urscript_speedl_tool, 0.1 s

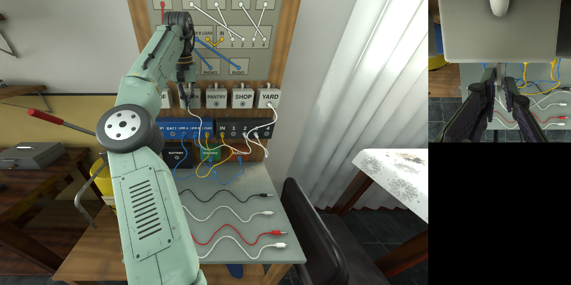R -105 181 581, 0 99 16, 100 0 0, 13. Base. Head 0 33. Camera 579, 0 54 84, 100 0 0

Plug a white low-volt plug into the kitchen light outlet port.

speedl(in_tool([0.020, 0.001, 0.014, 0.01, 0.08, -0.01]), a=5)
rq_move(255)
set_base([0.000, 0.000, 0.00])
set_head([0.00, 0.00])
